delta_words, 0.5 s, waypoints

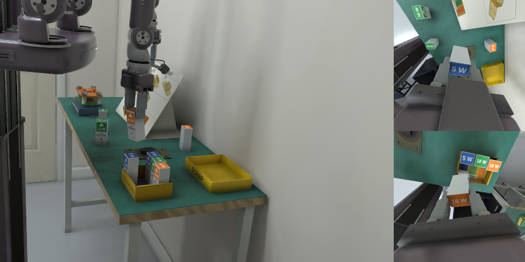R -150 340 1173, -1 100 0, 71 1 -70, 42. L -167 246 1532, 1 100 0, 100 -1 -10, 41. Base. Camera 1367, 3 31 95, 99 -10 0

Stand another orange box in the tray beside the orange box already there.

R right 22 down 77 near 99 cw 22 tipleft 9 close 3 L left 1 up 1 near 1 close 1 B500500500
